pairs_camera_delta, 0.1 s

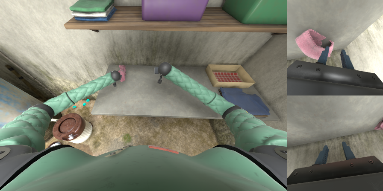R 137 -206 819, 1 -18 98, -100 0 1, 45. L -286 -206 975, -26 -23 94, -91 -26 -31, 38. Base. Head 0 55. Camera 1571, 0 -57 -82

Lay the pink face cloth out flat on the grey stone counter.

R: position x=+0 y=+0 z=+0 rotation rx=+0.0 ry=-0.1 rz=+0.0 | L: position x=+0 y=+3 z=+4 rotation rx=+0.4 ry=-2.2 rz=+6.4 | base forward=+0 left=+0 turn_left=+0.0 | head pan=+0.2 tilt=+0.0
